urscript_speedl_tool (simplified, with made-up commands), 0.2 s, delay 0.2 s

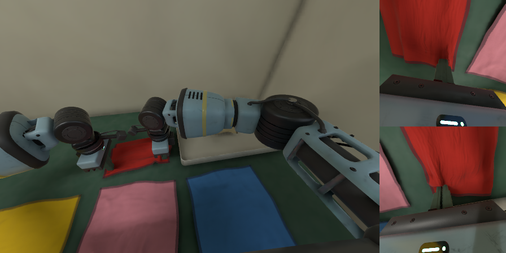R -98 433 275, -1 100 0, -16 0 99, 2. L -287 430 226, 0 100 -1, 18 -1 -98, 0. Base. Head -5 45. Camera 447, 0 71 71, 100 0 0

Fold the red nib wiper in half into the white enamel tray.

right: speedl(in_tool([0.000, 0.000, 0.000, 0.00, 0.00, 0.00]), a=5)
right: rq_move(255)
left: speedl(in_tool([0.000, -0.008, -0.006, 0.00, 0.00, 0.00]), a=5)
left: rq_move(166)
set_base([0.000, 0.000, 0.00])
set_head([0.00, 0.00])
